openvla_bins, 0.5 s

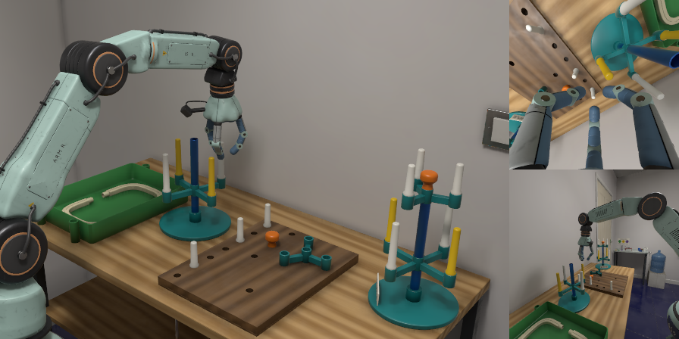R -78 -48 1607, 0 89 45, 27 -44 86, 31, tips 0 -23 146, 20 12 146, -20 12 147. Base. Camera 821, 2 -93 -38

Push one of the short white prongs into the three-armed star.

157 213 129 118 128 132 57 128 128 128 128 128 128 128 128 128 128 128 128
